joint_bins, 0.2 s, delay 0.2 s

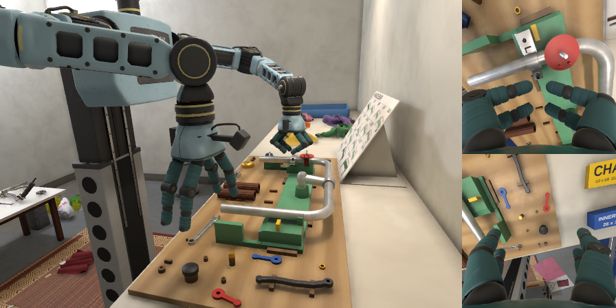R joints 80 83 -92 115 -96 80 -42, 397 -376 164, -1 0 -100, -26 -96 0, 112, tips 19 -66 131, 19 66 131, -19 66 131, -19 -66 131. L joints 80 40 -101 92 -97 71 34, 484 154 98, -1 -3 -100, 94 -35 0, 16, tips 19 16 109, 19 -16 109, -19 -16 109, -19 16 109. Torso joints 748. Base. Camera 585 -776 364, -31 91 -26, 95 30 -6

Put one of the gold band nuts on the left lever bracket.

128 128 128 128 128 128 128 255 128 128 128 128 128 128 128 128 128 128 128 128 131 132 125 129 126 130 67 37 128 128 128 128 128 128 128 128 128 128 128 128 128 128 128 128
